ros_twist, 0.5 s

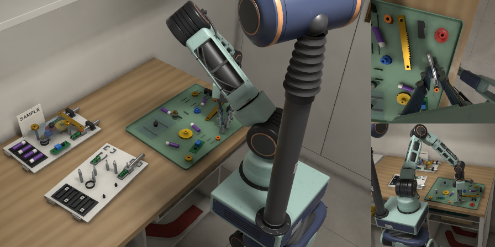R 350 -246 31, 0 0 -100, -91 -42 0, 15. Base. Camera -357 794 1068, 50 -58 -64, -75 -66 0

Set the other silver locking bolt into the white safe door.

twist: {linear: {x: 0.035, y: 0.059, z: 0.064}, angular: {x: 0.00, y: 0.00, z: -0.05}}
gripper: {position: 0.008}
cmd_vel: {linear: {x: 0.000, y: 0.000}, angular: {z: 0.000}}
